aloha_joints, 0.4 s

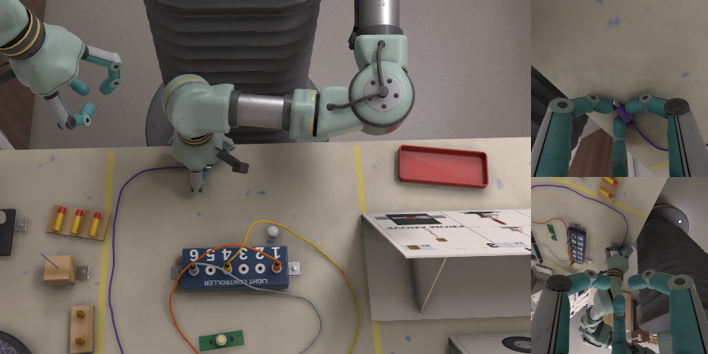R joints 103 57 -78 120 -98 105 43, 396 -197 284, 0 34 -94, -99 16 6, 26, tips 0 -21 132, 18 11 133, -19 11 133. L joints 74 4 -97 101 -139 103 61, 383 -66 -1, 0 0 -100, 100 -9 0, 20, tips 0 18 132, 16 -9 132, -16 -9 133. Torso joints 366. Base. Camera 840 8 1055, -38 4 -92, 3 100 3
[1.297, 0.075, -1.688, 1.766, -2.429, 1.796, 1.065, 0.14, 0.000, 0.018, 0.132, 0.016, -0.009, 0.132, -0.016, -0.009, 0.133, 1.790, 0.995, -1.365, 2.093, -1.712, 1.840, 0.759, 0.18, 0.000, -0.021, 0.132, 0.018, 0.011, 0.133, -0.019, 0.011, 0.133, 0.366, 0.000, 0.000, 0.000]

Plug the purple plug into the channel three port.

[1.293, 0.076, -1.690, 1.765, -2.430, 1.794, 1.065, 0.11, 0.000, 0.018, 0.132, 0.013, -0.007, 0.132, -0.013, -0.007, 0.132, 1.790, 0.995, -1.365, 2.093, -1.712, 1.841, 0.759, 0.18, 0.000, -0.020, 0.133, 0.019, 0.011, 0.133, -0.018, 0.010, 0.133, 0.366, 0.000, 0.000, 0.000]
